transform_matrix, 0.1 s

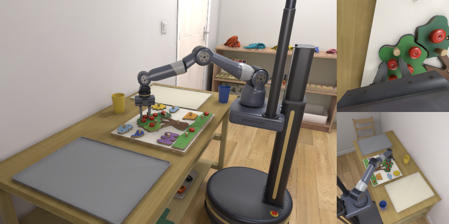R 595 386 863, 0 0 -100, -82 -57 0, 34. Base. Camera -78 1533 1449, 38 -84 -39, -91 -42 1
matrix: 0.568 -0.823 -0.001 0.595 -0.823 -0.568 -0.001 0.386 0.001 0.002 -1.000 0.863; gripper: 0.034
base: 0.000 0.000 0.000

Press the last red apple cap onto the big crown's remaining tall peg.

matrix: 0.568 -0.823 0.001 0.596 -0.823 -0.568 -0.001 0.386 0.002 0.000 -1.000 0.875
